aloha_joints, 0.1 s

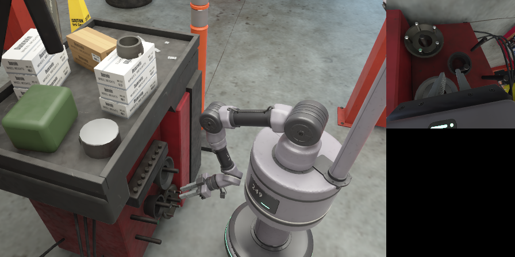R joints 66 105 101 6 -97 20, 293 -331 443, 67 -52 -54, 63 77 4, 32. Torso joints 8. Camera 753 394 1686, -42 -59 -69, -82 57 1
[1.144, 1.838, 1.756, 0.105, -1.693, 0.354, 0.29, 0.008]

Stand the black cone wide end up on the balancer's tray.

[1.110, 1.866, 1.658, 0.098, -1.625, 0.367, 0.29, 0.008]
